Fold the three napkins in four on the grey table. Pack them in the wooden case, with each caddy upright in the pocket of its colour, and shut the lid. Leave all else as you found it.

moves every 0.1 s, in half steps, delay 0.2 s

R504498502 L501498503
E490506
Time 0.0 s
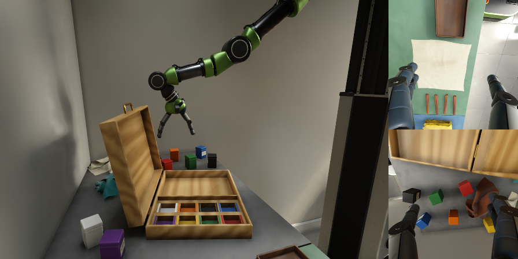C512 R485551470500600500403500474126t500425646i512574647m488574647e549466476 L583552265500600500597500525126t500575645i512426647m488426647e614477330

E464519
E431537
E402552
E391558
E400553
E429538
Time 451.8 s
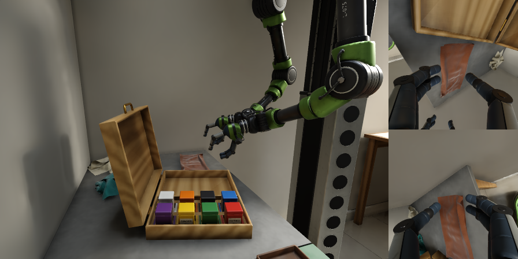C512 R527572526441575530579562499047t500467645i512532647m488531647e631488547 L530572468441579517419442488047t500532646i512469646m488468647e613497395

R494490483475532496500t500498500i500502500m500501500 L469488509496532501500t500502500i500498500m500499500
R493490481473532497500t500499500i500501500 L469490509494534502500t500501500
R492492477475532496500t500499500i500502500m500502500 L470492511494534500500t500501500m500498500
R492490477473532497500t500499500i500501500 L468492511492534501500t500501500
R491492476473532497500i500502500m500502500 L467490514491534499500t500502500i500499500m500498500
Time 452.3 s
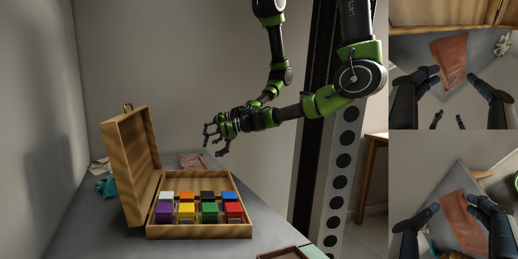C512 R526570523449581528577558472050t500466645i512533647m488533647e626490547 L524570470445579527419441508050t500534645i512467646m488467647e618496395

R489492476473532497500t500499500i500501500 L467490516489534500500
R489492474473532495500t500498500i500502500m500502500 L466490518489534500500i500498500m500498500
R489492474475532494500i500501500 L466492518487536500500t500501500
R488490472475532496500t500498500i500502500 L466492518487538498500t500501500
R490490472475530496500i500501500 L467492520486538496500
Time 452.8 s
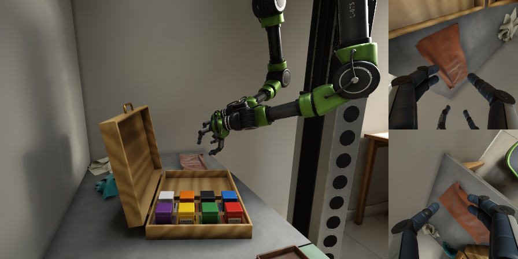C512 R524569518456587523569549446054t500464645i512535647m488535647e622492545 L517568474453581534423443530054t500536645i512465646m488465647e619497400

R490492472475530496500i500501500m500501500 L467492520484538497500t500502500i500498500m500499500
R490492472475530496500t500499500i500501500 L468492522483536495500
R488494472477528495500t500499500m500502500 L468494522482536496500m500498500
R488492472478528497500i500501500 L468494522483536495500
R489494474478526497500t500499500i500502500 L469494522481538494500t500501500i500499500
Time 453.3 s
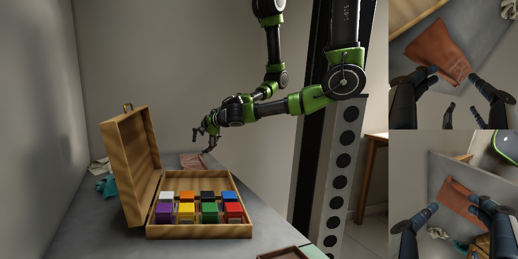C512 R522567512462591516557537426056t500463645i512536646m488536647e618494541 L511567478463586536433449554057t500538645i512464646m488464647e614498406

R491492474478526497500t500499500 L471494521481538494500
R491494474478526497500t500498500m500501500 L471492521481536494500t500501500i500499500m500499500
R490494472480526497500 L471494521480536492500t500501500
R490494472480524499500i500501500m500502500 L472494523480534492500t500501500i500498500m500499500
R492494473482524498500m500501500 L472492523480534490500t500501500m500499500
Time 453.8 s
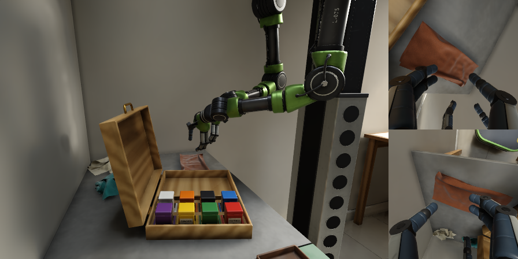C512 R520566507466594509543524413059t500461645i512538646m488537647e614496537 L505566482474591532447459574059t500539645i512463646m488463647e604499413

R491494476482522498500t500499500i500501500m500501500 L474494522479534488500t500501500m500498500
R491494476482522498500i500501500m500501500 L474492522479534488500t500501500
R493494475482520498500 L476494521478534487500t500501500
R493494475482520498500i500501500 L476494523478532487500t500501500
R494494477484520497500t500499500i500501500m500501500 L476494523479530484500t500501500i500499500
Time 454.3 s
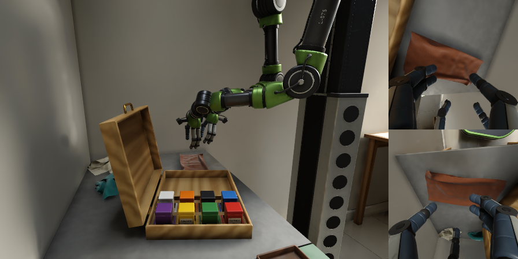C512 R517565502468595502529512405062t500460645i512539646m488539647e610497533 L500566487487596524464473589062t500540645i512461646m488461647e590498419

R492496477484518497500 L478494521478528480500
R493496479486516496500i500501500m500501500 L480494520477528478500t500501500m500499500
R493496479487516498500m500501500 L480494520477526476500
R495496480487516498500 L481494517477526478500
R497498484489514500500 L485494516481522481500
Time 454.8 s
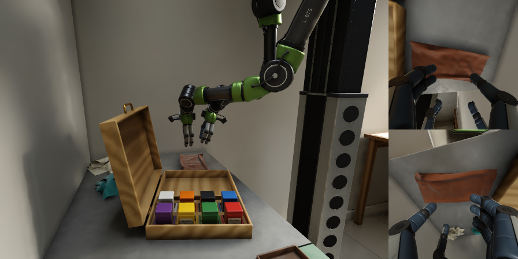C512 R516565497469595496517501401063t500459645i512539646m488539646e606498531 L496565491502599510481490598063t500541645i512461646m488460647e574493428

R497498486491510499500 L489494510484518485500
R499498492
hold
hold
hold
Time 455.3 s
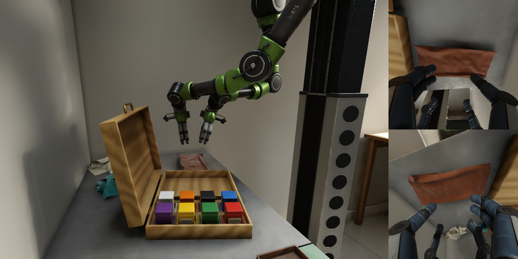C512 R514565495470595492509495401063t500459645i512540646m488540646e604498529 L493565493514599498493503600064t500541645i512461646m488460647e560484437

hold
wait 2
R502502499 L502504499
R502516499e499518498 L502516499e496514501
R502534499e499534498 L502534499e496532501
R502554499e497550499 L502552499e494546502
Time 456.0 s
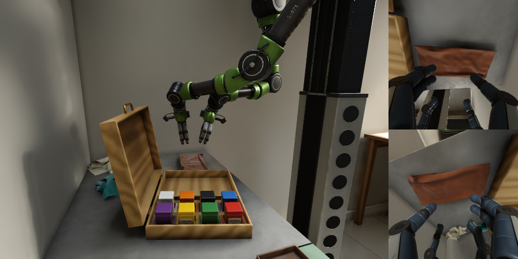C512 R514565495470595492509494401063t500459645i512540646m488540646e604498529 L493565493514599497493504600064t500541645i512461646m488460647e559484437

R502564499e497556499 L502564499e492550503
R502564499e497556499 L502564499e492552503
R502558499e497556499 L502558499e496554501
R503554497e499556498 L502554499500500500500e498554501
R503548497e500556500 L504548499e500556500
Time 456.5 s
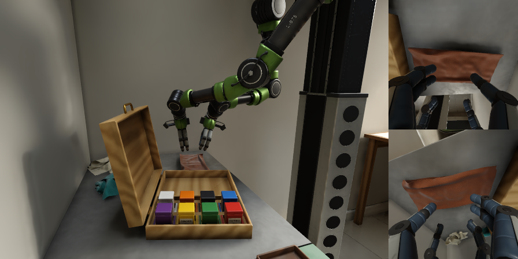C512 R514573495470595492509495401063t500459645i512540646m488540646e604506529 L493573493514599497493504600064t500541645i512461646m488460647e558491438

R504536499e500552500 L504536499e502554499
R502520499
hold
hold
hold
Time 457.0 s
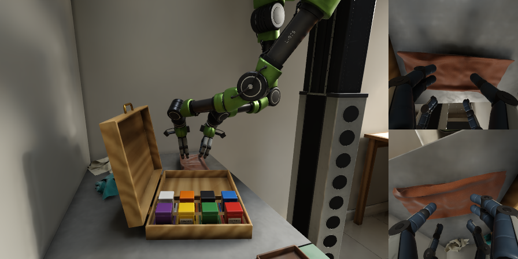C512 R515583495470595492509495401063t500459645i512540646m488540646e604516529 L493583493514599497493504600064t500541645i512461646m488460647e559502437

hold
R502504499 L502504499
R502510499 L502508499
R502518499 L502516499
R502522499 L502522499
R502528499 L502526499
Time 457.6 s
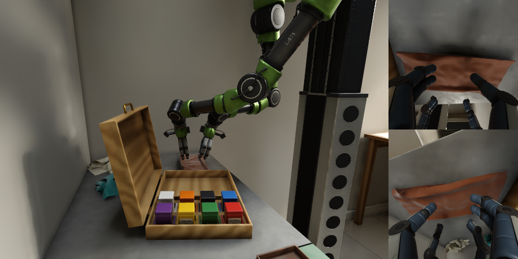C512 R515584495470595492509495401063t500459645i512540646m488540646e604517529 L493584493514599497493504600064t500541645i512461646m488460647e559502437

R502530499 L502528499
R502530499 L502528499
R502528499 L504528499
R502524499 L504524499
R502520499 L502520499
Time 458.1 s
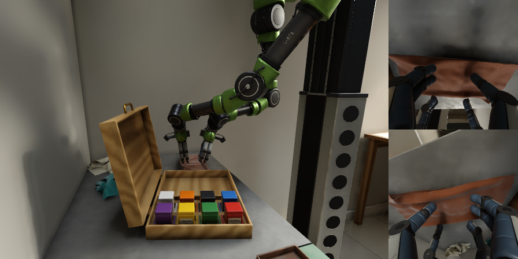C512 R515589495470595492509495401063t500459645i512540646m488540646e603517529 L493589493514599497494504600064t500541645i512461646m488460647e556501439

hold
R501506497
hold
hold
hold
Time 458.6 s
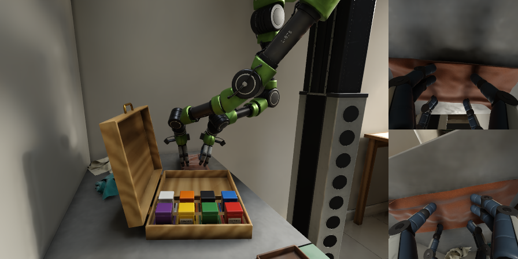C512 R515593495470595492509495401063t500459645i512540646m488540646e603517528 L493593493514599497493504600064t500541645i512461646m488460647e554499440

hold
hold
L504498499
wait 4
R502502499 L504502499
L504504499
R500504500 L504506499
R499504498t500501500m500499500 L504508499
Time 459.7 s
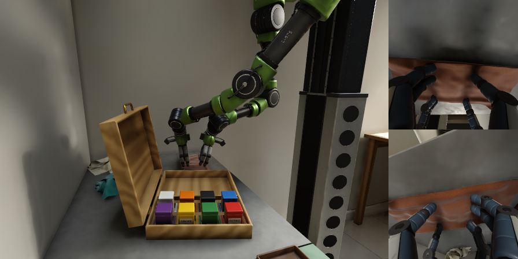C512 R514593495470595492509495401063t500459645i512540646m488540646e603517528 L493593493514599497493504600064t500541645i512461646m488460647e555499440

R499506498t500505500i500496500m500496500 L504508499t500496500i500503500m500503500
R499506498t500509499i500493499m500493499 L504508499t500491499i500506500m500506499
Rt500511498i500491499m500492499 L504508499t500488498i500509499m500510499
R502506499t500509499 Lt500489499
Rt500505500m500496500 Lt500494500i500506500
